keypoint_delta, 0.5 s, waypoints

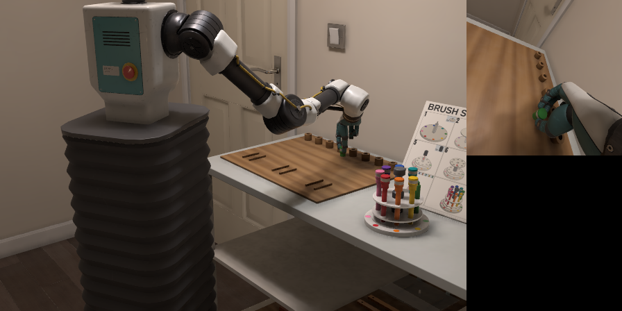R 355 640 1945, 0 100 3, 1 -3 100, 19, tips 15 26 124, 24 61 125, 6 60 126, -10 40 66, -21 40 59. Base. Camera 691, -1 32 95, 100 3 0

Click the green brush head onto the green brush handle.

R504403498499500519501501481t501521494i498489497m499493496r500500494l501500497 B500500500
